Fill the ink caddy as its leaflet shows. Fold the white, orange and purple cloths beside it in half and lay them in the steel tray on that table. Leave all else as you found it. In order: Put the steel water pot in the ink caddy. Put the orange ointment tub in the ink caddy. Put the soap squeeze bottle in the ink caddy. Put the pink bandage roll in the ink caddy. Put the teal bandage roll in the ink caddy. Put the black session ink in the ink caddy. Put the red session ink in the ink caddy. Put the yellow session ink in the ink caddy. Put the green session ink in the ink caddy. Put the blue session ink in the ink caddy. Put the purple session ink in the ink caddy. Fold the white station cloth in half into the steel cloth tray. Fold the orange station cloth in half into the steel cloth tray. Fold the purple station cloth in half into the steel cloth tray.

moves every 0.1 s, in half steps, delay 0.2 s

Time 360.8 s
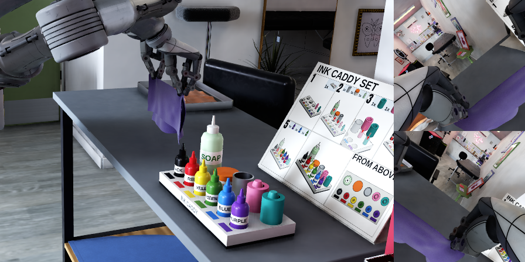C517 R500580609511599506588488547000t517541635i526551635m508552635r488547560e456532509 L479581651512599505408513462000t517458635i527446635m504449635r488454560e400517716

R488494559t503524491e554506551 L490494560t502478491e471500541
R490494560501498498500t503524491 L490496560t502478491e470498540
R490494560t503524491 L489494562501500498500t502478491
R488494559501500498500t503524491 L487494560t502478491
R488494559t503524491 L489494562501500498500t502478492
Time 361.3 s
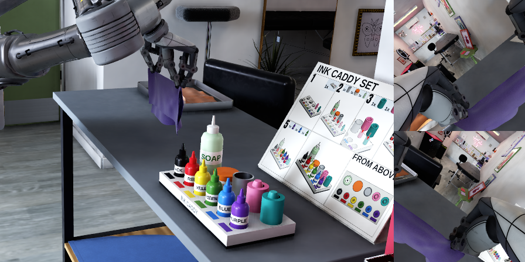C517 R498579623512599507587486547000t517541635i526551635m508552635r488547560e467534520 L477580665513599505408514462000t517458635i527447635m504449635r488454560e394517725

R488494559501500496500t503524491 L489494562t502478492
R488494559t503524491 L490494560501500498500t502478491
R489494557t503524491 L488494559t502478491
R489494557t503524491 L487494560501498498500t502478491e465504533
R490494560501500498500t503524491 L489494562t502478491e463504532
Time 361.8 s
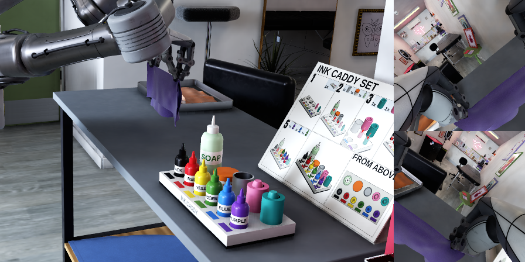C517 R495578638514599507587484547000t517541635i526551635m508552635r488547560e479535536 L475578681514599506409515463000t517458635i527446635m504449635r488454560e385519736

R488494559502500497500t503524491 L490494560501500498500t502478491e464506531
R488494559t503524491 L489494562t502478491e461508531
R488494559t503524491 L487494560501500498500t502478491
R490494560500498497500t503524491 L487494560500500497500t502478492
R491496558t503524491 L490494560500500497500t502478492
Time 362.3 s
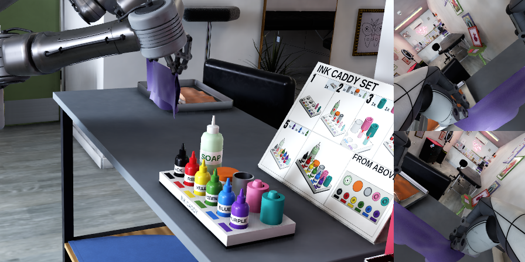C517 R493577655515599508587483547000t517541635i526551635m508552635r488547560e487536557 L473577698515599506409517462000t517458635i527447635m504449635r488454560e373521745

R489494557502500497500t503524491 L490494560502500497500t502478491
R492494557502500497500t503524491 L491496561t502478491
R494496558t503524491 L494496561t502478491e468508519
R498496559502500497500t503524491 L497496560500500497500t502478491e472508517
R501498558t503524491 L501496561501500496500t502478491
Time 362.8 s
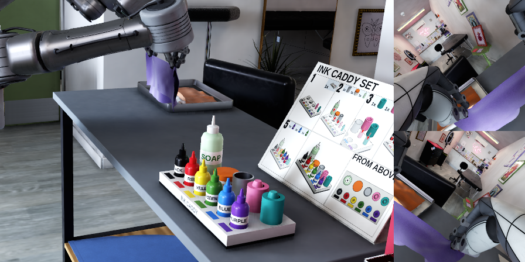C517 R491576669516598509586481547000t517541635i526551635m508552635r488547560e489536570 L471577712517598507409519462000t517458635i527446635m504449635r488454560e365523751

R504498558501500496500t503524491 L503496560t502478491
R507500558501500496500t503524491 L505498559502500497500t502478492
R508498556504498495500t503524491 L508496559504498495500t502478492
R508498556504498495500t503524491 L508498559t502478491
R508498556t503524491 L508498559501500496500t502478491
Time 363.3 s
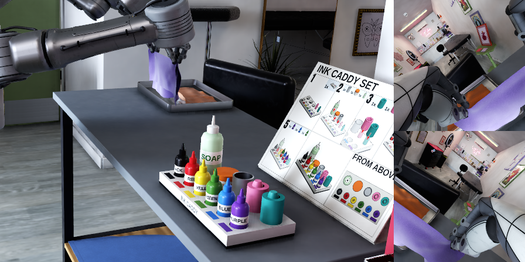C517 R492576687519598510586479546000t517541635i526551635m508552635r488547560e489536588 L472576729519598508410521463000t517458635i527447635m504449635r488454560e358526756

R509498557502500497500t503524491 L508496559501500496500t502478491
R509500557504500495500t503524491 L505496559502500494500t502478491e490510507
R508500556t503524491 L507496558t502478491
R508498556504500495500t503524491 L508496559504500495500t502478491
R509498554t503524491 L508498559t502478492
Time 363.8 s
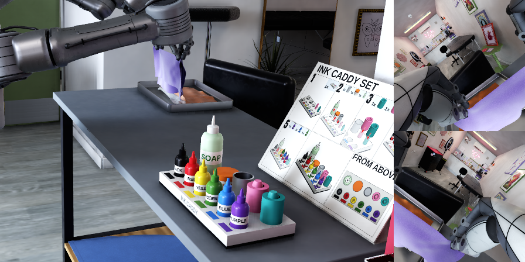C517 R495576702522597511585476546000t517541635i526551635m508552635r488547560e487537602 L474576745523597509411524463000t517458635i527447635m504449635r488454560e354529758

R511498556504500495500t503524491 L509498557501500496500t502478492
R511498556t503524491 L509498557501500496500t502478492
R515500554504500495500t503524491 L513498555502500494500t502478491
R521500551502498494500t503524491 L520498553502500494500t502478491
R532500544503498492500t503524491 L531500546504500495500t502478491e524512495
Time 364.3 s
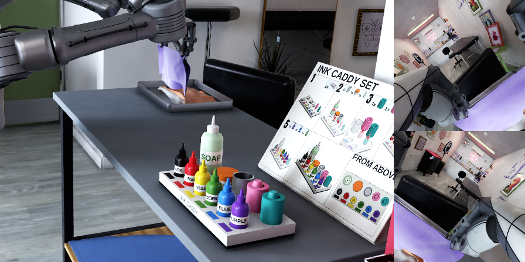C517 R497576718524596513585473546000t517541635i526551635m508552635r488547560e483538615 L477576760525596510411527463000t517458635i527447635m504449635r488454560e352532760

R542500537505500494500t503524491 L538500539505500494500t502478491e536512492
R548502529505500494500t503524491 L546500532503500492500t502478491
R552502527505500494500t503524491 L551502529503500492500t502478491
R554504525505500494500t503524491 L554502525503500492500t502478492
R555504524505500494500t503524491 L552500524503498492500t502478492
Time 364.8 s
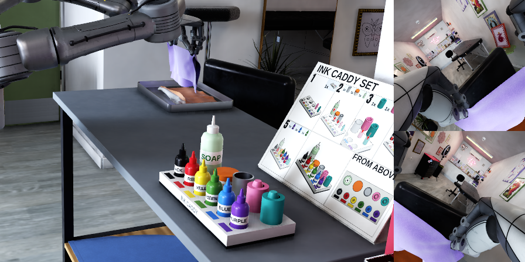C517 R506577729529595515583468545000t517541635i526551635m508552635r488547560e480540623 L486577772530595512412532464000t517458635i526447635m504449635r488454560e360535758

R553502523506500492500t503524490 L552500524503498492500t502478492
R554502521506500492500t503524490 L552502524503500492500t502478491
R552508521503498492500t503524490 L550506523503500492500t502478491
R550514520503500492500t503524491 L546512522503500492500t502478491e554526475
R535522514504500495500t503524491 L532520514t502478491
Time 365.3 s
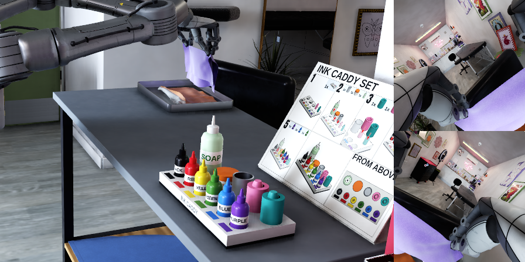C517 R519578736533593518582463544000t517541635i526551635m508552635r488547560e478543627 L499578779534593514414537464000t517458635i526447635m504449635r488454560e370540755

R519528504t503524491 L516526505504500495500t502478491
R507524498t503524491 L504526498t502478492
R501518496t503524491 L500518497t502478492
R499510494t503524491 L500508497t502478492
Rt503524491 Lt502478491
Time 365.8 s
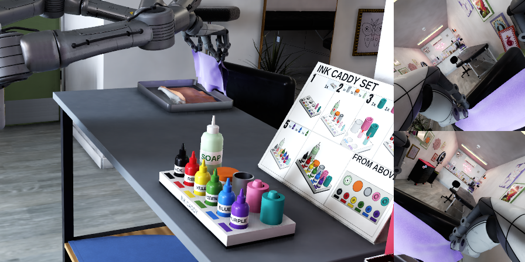C517 R526584740536592519580460544000t517541635i526551635m508552635r488547560e477547631 L506584782538591515416541465000t517458635i526447635m504449635r488454560e377546752

Rt503524491 Lt502478491
Rt503524491 L497498498t502478491
Rt503524491 Lt502478491
R500498497t503524491 Lt502478491
Rt503524491 Lt502478492
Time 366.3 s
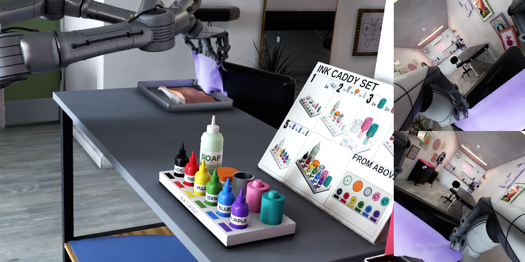C517 R526585740536591519580460544000t517541635i526551635m508552635r488547560e477548631 L506585782538591515416541465000t517458635i526447635m504449635r488454560e377547752

Rt503524491 Lt502478492
Rt503524491 Lt502478492
Rt503524491 Lt502478491
Rt503524491 Lt502478491
Rt503524491 Lt502478491
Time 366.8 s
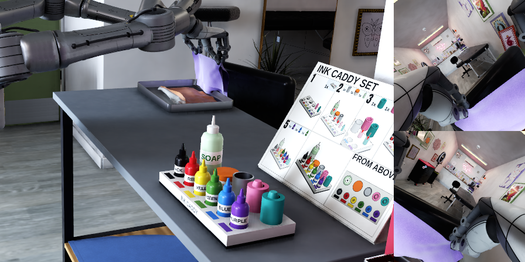C517 R526585740536591519580460544000t517541635i526551635m508552635r488547560e477548631 L506585782538591515416541465000t517458635i527447635m504449635r488454560e377547752

R496502495t503524491 L495502496t502478491
R495510494t503524491 L494508495t502478491
R490516493t503524491 L490516493t502478492
R489518492t503524491 L489520492t502478492
R487518490501500498500t503524491 L484522491t502478492
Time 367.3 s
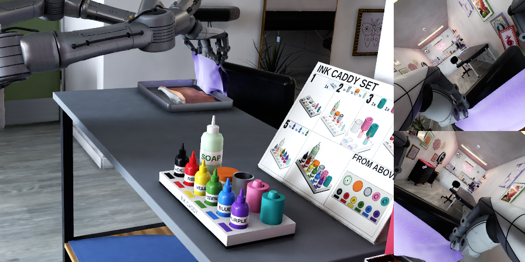C517 R526587739536591519580460544000t517541635i526551635m508552635r488547560e478548630 L506587782538591516416541465000t517458635i526447635m504449635r488454560e376548753

R486516489t503524491 L482518491t502478491
R483516490t503524491 L482516491t502478491
R483516490501500498500t503524491 L482516491501500498500t502478491
R484516488t503524491 L483518490t502478491
R484516488t503524491 L481518488t502478491
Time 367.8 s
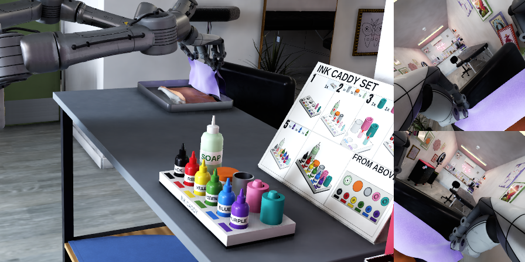C517 R523591738536591520580459543000t517541635i526551635m508552635r488547560e479550628 L502591781538591516416541465000t517458635i526447635m504449635r488454560e373551756

R481514488t503524491 L481516488t502478492
R481512488t503524491 L480514490t502478492
R482512487500500497500t503524491 L481514488500500497500t502478492e488510506
R482514487t503524491 L480512490t502478491e487514508
R481514488t503524491e504516498 L480512490t502478491e489512504
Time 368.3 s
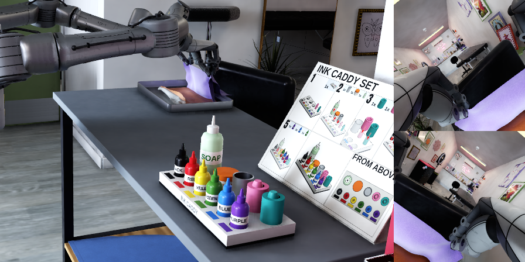C517 R518596736537591520580458543000t517541635i526551635m508552635r488547560e481551626 L498596778539591516416542465000t517458635i527447635m504449635r488454560e367556759

R481512488t503524491 L481512488t502478491e488514506
R481516488t503524491 L480516487t502478491
R481512488t503524491 L480514490t502478491
R481512488501500498500t503524491 L480514490t502478492
R481512488t503524491 L481514488501500498500t502478492
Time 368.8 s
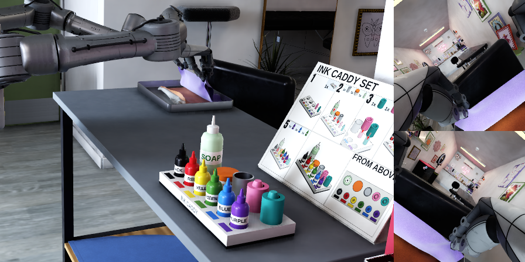C517 R514600733538590520579457543000t517541635i526551635m508552635r488547560e482553624 L493600776540590516417543465000t517458635i526447635m504449635r488454560e362559761

R482512487t503524491 L481512488t502478492
R482512487t503524491 L481514488t502478491
R480512487t503524491 L480510490t502478491
R480512487t503524491 L478512489t502478491
R480510487t503524491 L478510489t502478491
